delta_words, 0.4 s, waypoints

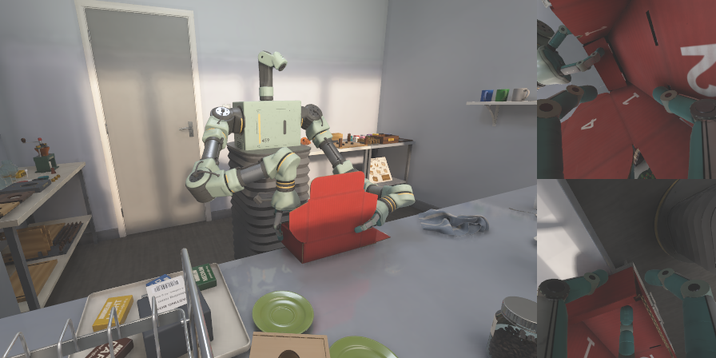R 49 413 802, 0 100 0, 53 0 85, 54, tips 0 -34 146, 29 17 146, -31 18 147. L 256 400 793, -86 31 -39, 24 94 22, 80, tips 0 45 147, 42 -24 146, -45 -25 147. Base. Camera 1238, -1 27 96, 100 2 0

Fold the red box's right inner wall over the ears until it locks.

R down 1 near 3 ccw 2 open 2t500499500i501501500m499500500 L near 1 tipaway 0 open 1t500505500i500500500m504501500 B500500500
